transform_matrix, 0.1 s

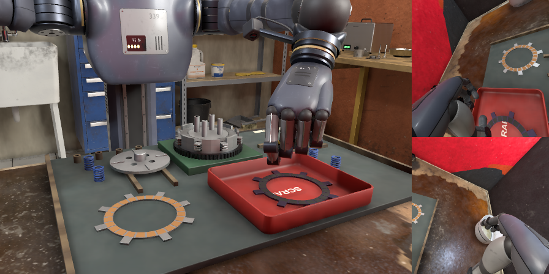R 461 -345 297, 0 0 -100, 92 -39 0, 96, tips 15 -12 123, 21 106 124, 4 106 125, -13 107 122, -28 104 102. L 684 49 85, -4 2 -100, -64 77 4, 21, tips 16 -22 107, 17 -72 107, 6 -43 74, -9 -39 65, -22 -40 59. Camera 1060 -232 268, -87 38 -31, 40 92 2
right matrix: 0.386 0.923 0.002 0.461 0.923 -0.386 0.000 -0.345 0.000 0.002 -1.000 0.297; gripper: 0.096; thumb: 0.015 -0.012 0.123; index: 0.021 0.106 0.124; middle: 0.004 0.106 0.125; ring: -0.013 0.107 0.122; little: -0.028 0.104 0.102
left matrix: -0.767 -0.640 -0.045 0.684 -0.641 0.768 0.016 0.049 0.024 0.041 -0.999 0.085; gripper: 0.021; thumb: 0.016 -0.022 0.107; index: 0.017 -0.072 0.107; middle: 0.006 -0.043 0.074; ring: -0.009 -0.039 0.065; little: -0.022 -0.040 0.059

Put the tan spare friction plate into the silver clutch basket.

right matrix: 0.386 0.923 0.001 0.461 0.923 -0.386 0.000 -0.346 0.001 0.001 -1.000 0.297
left matrix: -0.736 -0.676 -0.036 0.683 -0.677 0.736 0.011 0.008 0.019 0.033 -0.999 0.091; thumb: 0.016 -0.023 0.107; index: 0.017 -0.072 0.108; ring: -0.009 -0.040 0.066; little: -0.021 -0.039 0.059
